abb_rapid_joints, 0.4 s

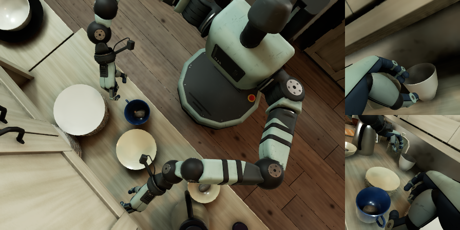R joints 134 64 77 109 51 -28 -46, 470 -170 167, -7 45 -89, 85 49 18, 28, tips 13 11 91, 13 68 91, 5 36 62, -8 34 56. L joints 113 29 84 82 51 31 -19, 698 106 147, 52 -33 -79, -84 -35 -41, 30, tips 12 -18 105, 20 -61 105, 6 -60 105, -8 -34 55. Torso joints 516. Camera 475 94 1048, -8 -10 -99, -73 68 -1
T_ROB_R: MoveAbsJ [133.9,64.0,76.9,108.9,50.6,-28.4,-46.3], vmax, fine, tool0;
T_ROB_R: g_MoveTo 28.2;
T_ROB_R: Set_thumb [12.7,11.1,90.8];
T_ROB_R: Set_index [13.1,67.6,91.3];
T_ROB_R: Set_middle [5.5,36.2,62.2];
T_ROB_R: Set_ring [-8.3,34.0,55.6];
T_ROB_L: MoveAbsJ [112.9,29.1,83.6,82.3,51.0,31.4,-18.8], vmax, fine, tool0;
T_ROB_L: g_MoveTo 30.3;
T_ROB_L: Set_thumb [12.4,-17.6,104.6];
T_ROB_L: Set_index [19.8,-60.6,105.4];
T_ROB_L: Set_middle [5.7,-60.4,105.2];
T_ROB_L: Set_ring [-8.2,-33.9,55.4];
Set_torso [516.1];

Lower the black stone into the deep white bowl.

T_ROB_R: MoveAbsJ [133.9,63.9,76.9,108.8,50.7,-28.4,-46.3], vmax, fine, tool0;
T_ROB_R: g_MoveTo 28.9;
T_ROB_R: Set_thumb [13.1,11.1,90.8];
T_ROB_R: Set_index [13.2,67.4,91.1];
T_ROB_R: Set_middle [5.4,36.7,63.0];
T_ROB_R: Set_ring [-8.3,33.7,55.2];
T_ROB_L: MoveAbsJ [116.8,29.0,92.0,78.5,69.4,13.7,-10.8], vmax, fine, tool0;
T_ROB_L: Set_thumb [12.7,-17.4,104.6];
T_ROB_L: Set_ring [-8.3,-34.4,54.7];
